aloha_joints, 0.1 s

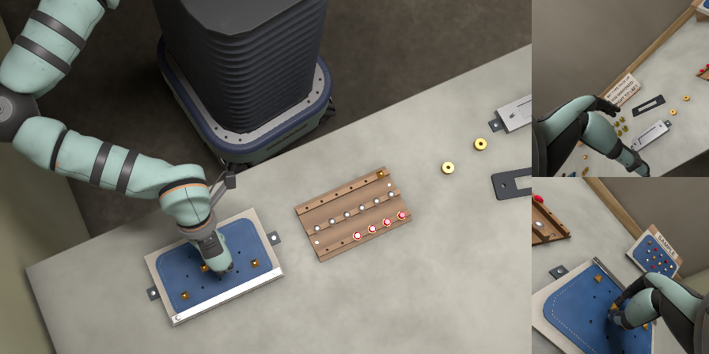R joints 46 80 -49 110 65 -68 81, 523 -356 41, 0 0 -100, 99 -16 0, 2, tips 13 28 104, 13 49 105, 6 37 53. L joints 77 82 -37 118 112 -107 88, 494 265 295, 0 0 -100, -100 0 0, 81, tips 13 10 103, 18 -89 104, 3 -90 105. Torso joints 219. Base. Camera 702 -375 1265, -21 13 -97, 54 84 0
[1.347, 1.428, -0.650, 2.058, 1.949, -1.870, 1.536, 1.00, 0.013, 0.010, 0.103, 0.018, -0.089, 0.104, 0.003, -0.090, 0.105, 0.796, 1.389, -0.852, 1.925, 1.140, -1.190, 1.419, 0.02, 0.013, 0.028, 0.104, 0.013, 0.049, 0.105, 0.006, 0.037, 0.053, 0.219, 0.000, 0.000, 0.000]

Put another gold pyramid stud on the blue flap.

[1.347, 1.428, -0.650, 2.057, 1.949, -1.870, 1.536, 1.00, 0.013, 0.010, 0.103, 0.018, -0.089, 0.104, 0.003, -0.090, 0.105, 0.788, 1.383, -0.854, 1.920, 1.127, -1.181, 1.419, 0.01, 0.015, 0.039, 0.101, 0.014, 0.038, 0.102, 0.006, 0.038, 0.052, 0.219, 0.000, 0.000, 0.000]
